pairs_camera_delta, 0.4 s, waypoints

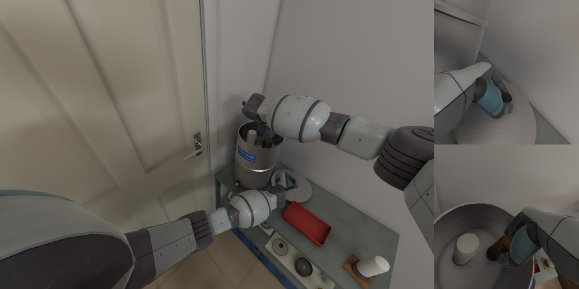R 259 -18 819, 1 74 67, 97 -18 18, 56, tips 22 20 153, 30 96 155, 5 96 155. L 457 224 968, 82 27 51, 23 65 -72, 11, tips 21 -36 153, 23 -80 154, 9 -56 78. Base. Camera 856, 0 -74 -67

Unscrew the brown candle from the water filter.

R: position x=+0 y=+1 z=+2 rotation rx=-0.1 ry=-0.4 rz=-0.4 grip=-11 thumb thumb_x=+0 thumb_y=+5 thumb_z=+0 index index_x=+0 index_y=-6 index_z=+0 middle middle_x=+1 middle_y=-6 middle_z=+0 | L: position x=+0 y=+1 z=+1 rotation rx=+0.1 ry=+0.0 rz=+0.1 grip=-11 thumb thumb_x=+2 thumb_y=-29 thumb_z=-10 index index_x=+5 index_y=+28 index_z=-10 middle middle_x=+0 middle_y=+0 middle_z=+0 | base forward=+0 left=+0 turn_left=+0.0
